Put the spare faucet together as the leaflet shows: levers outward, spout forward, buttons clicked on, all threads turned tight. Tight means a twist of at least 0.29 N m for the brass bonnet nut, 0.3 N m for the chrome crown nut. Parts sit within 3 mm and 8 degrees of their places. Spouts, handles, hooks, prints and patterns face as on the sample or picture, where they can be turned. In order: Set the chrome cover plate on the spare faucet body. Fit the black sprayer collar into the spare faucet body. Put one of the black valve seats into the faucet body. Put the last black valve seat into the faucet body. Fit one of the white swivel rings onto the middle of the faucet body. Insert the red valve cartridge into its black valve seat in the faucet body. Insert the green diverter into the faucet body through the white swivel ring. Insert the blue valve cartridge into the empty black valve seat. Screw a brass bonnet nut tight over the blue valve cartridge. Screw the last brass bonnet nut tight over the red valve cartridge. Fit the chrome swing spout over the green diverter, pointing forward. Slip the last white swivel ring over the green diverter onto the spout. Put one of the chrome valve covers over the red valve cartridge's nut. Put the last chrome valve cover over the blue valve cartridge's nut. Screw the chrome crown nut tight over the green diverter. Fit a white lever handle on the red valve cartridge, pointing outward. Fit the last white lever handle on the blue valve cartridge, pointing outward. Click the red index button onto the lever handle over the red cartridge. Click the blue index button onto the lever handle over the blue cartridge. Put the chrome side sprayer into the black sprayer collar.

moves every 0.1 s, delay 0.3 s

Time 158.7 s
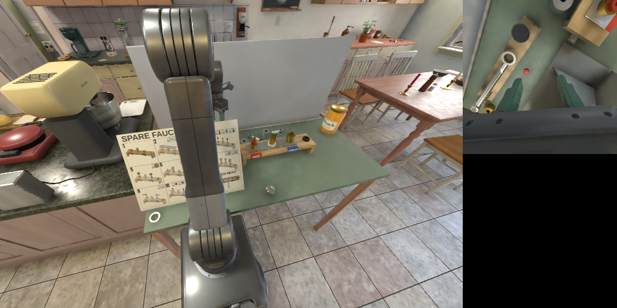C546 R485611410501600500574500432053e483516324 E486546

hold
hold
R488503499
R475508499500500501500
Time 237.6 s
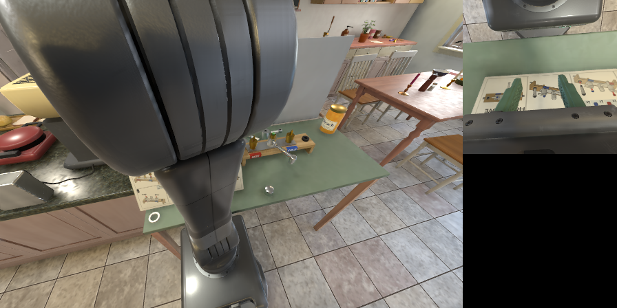C546 R477635331503600495403501475056e495509274 E486546

R443508486501500502500
R444509486501500502500
R445510485
R446511486501500501500
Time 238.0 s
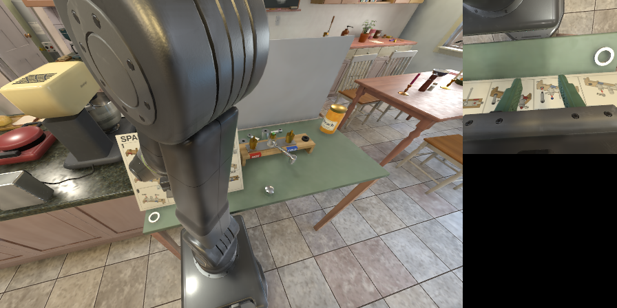C546 R454639324502600497403502475056e491508282 E486546

R450512487
R460513490
R472513493500500501500
R485509497
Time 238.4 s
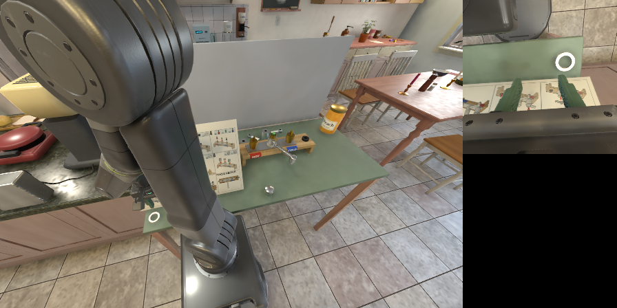C546 R432643318501600499403501475056e475509288 E486546

R494505499
hold
hold
hold
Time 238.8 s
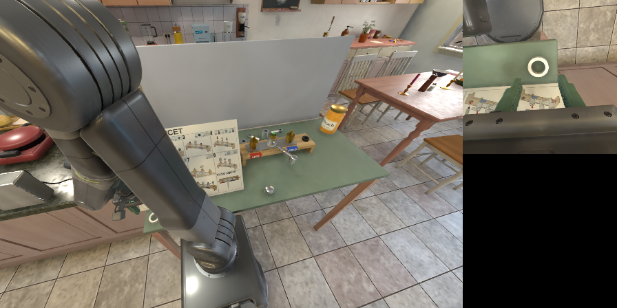C546 R419648314501600500403501475056e462512289 E486546

hold
R501500501
R502500502
R502500502
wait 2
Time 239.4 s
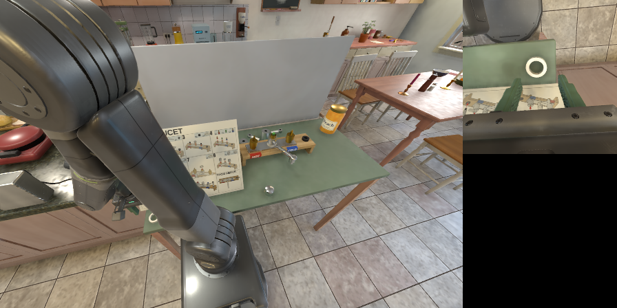C546 R419649314501600500403501475056e461512290 E486546

R501505500
R502510500
R502514500500500501500
R503517500
R504522499
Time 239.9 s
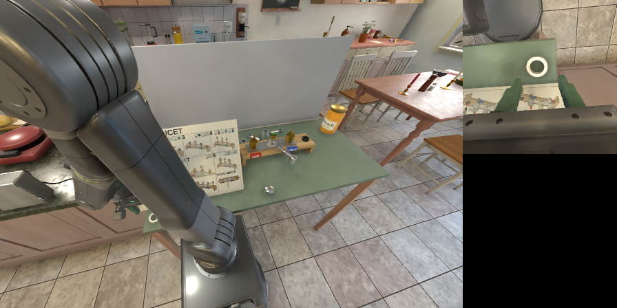C546 R419649315501600500403501475056e460512290 E486546

R504526499
R503523500
R502516500
R502510500
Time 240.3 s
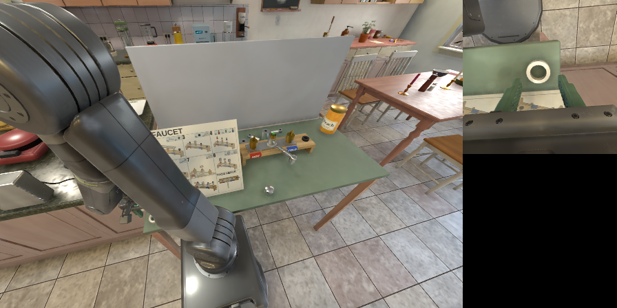C546 R420657315500600500403500475056e452515292 E486546

R501506500
R501503500
hold
hold
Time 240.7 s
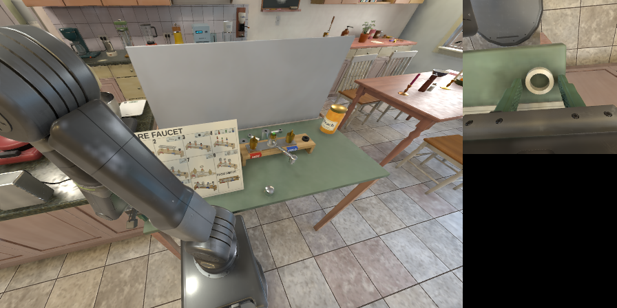C546 R421665314500600500403500475056e443519294 E486546

hold
R501499500501500500460
R501499500501500500460
R501500500500500500460
hold
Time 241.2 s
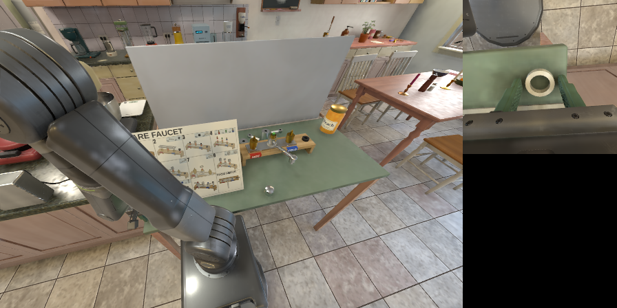C546 R421666314500600500403500475056e442519294 E486546

hold
R501499500500500500460
R501499500500500501490
R501500500500500501490
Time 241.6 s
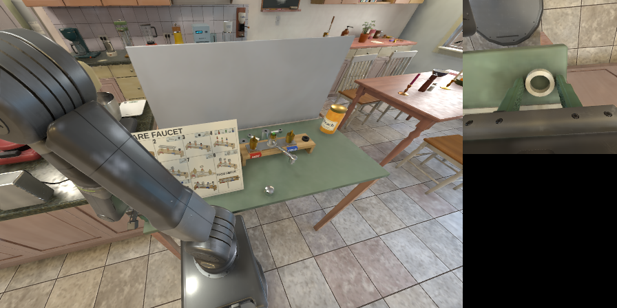C546 R421666314500600500403500475043e442519294 E486546

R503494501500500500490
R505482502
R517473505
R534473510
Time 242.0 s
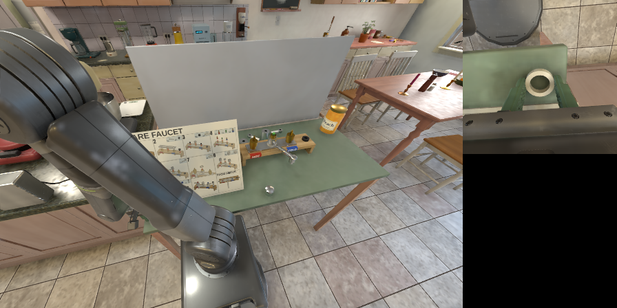C546 R421666314499600500403499475043e442519294 E486546

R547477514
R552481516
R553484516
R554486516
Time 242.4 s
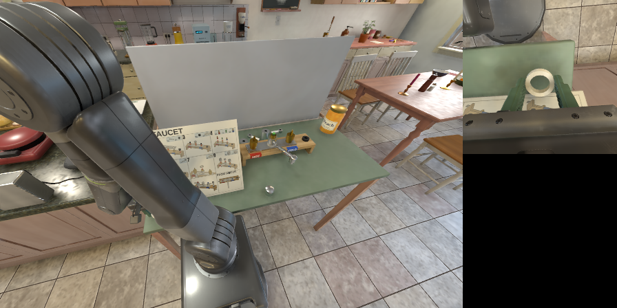C546 R428656317499600500403499475043e457513293 E486546

R554487517
R554488517
R554488517
R554487517
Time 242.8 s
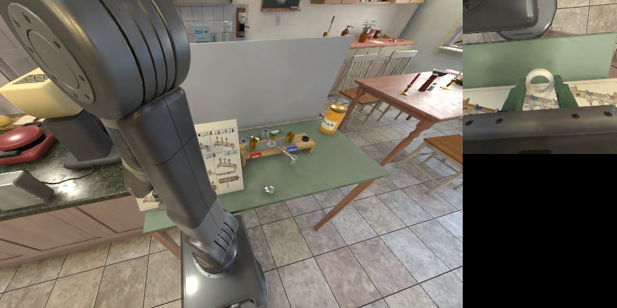C546 R450649323499600500403499475043e478509290 E486546

R554487519
R553488521
R552488524
R550487527
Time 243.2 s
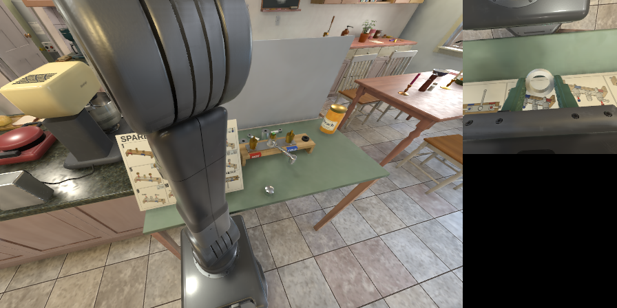C546 R473644330498600500403498475043e490508282 E486546

R549487530
R547487532
R545487535
R542487539
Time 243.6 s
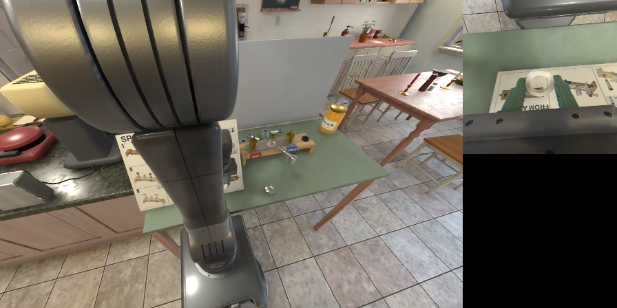C546 R494638340498600500403498475043e489508281 E486546

R540488541
R538488543
R535488544
R534488545
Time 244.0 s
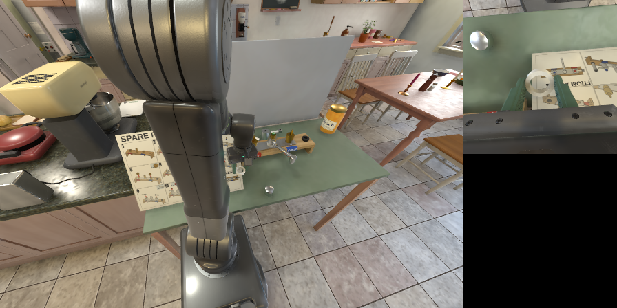C546 R513633354499600500403499475043e489509293 E486546

R533488545
R533488544
R532488544
R532488544
